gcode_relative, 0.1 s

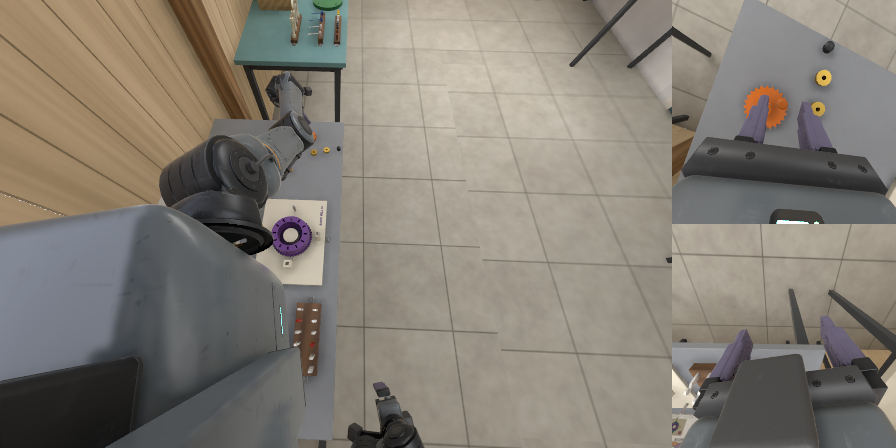R 254 -197 122, 0 0 -100, 0 -100 0, 94. L 181 837 95, 42 1 -91, 3 -100 0, 40. Base. Head 80 68. Camera 170 56 857, 6 37 -93, 98 -17 0

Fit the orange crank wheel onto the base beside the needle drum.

T2 G91 G1 X0.7 Y0.3 Z-4.1
